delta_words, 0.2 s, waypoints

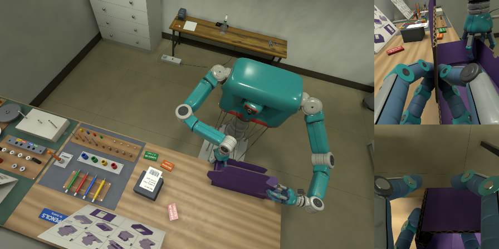R 272 1047 404, 0 100 0, 50 0 -87, 51, tips 0 -29 123, 29 0 123, 0 35 124, -30 0 123. L 483 930 207, -95 1 31, 24 -60 76, 0, tips 0 7 122, 8 0 122, 0 -7 123, -7 0 123. Base. Camera 1077, 7 85 52, 100 -8 0

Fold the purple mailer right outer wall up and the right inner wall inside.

R left 1 up 2 near 1 tipaway 0 close 4t500501499i500500500m500496499r500500500 L left 1 down 2 away 1 tipaway 0 close 1t498482487i481497487m496532472r530497474 B500500500
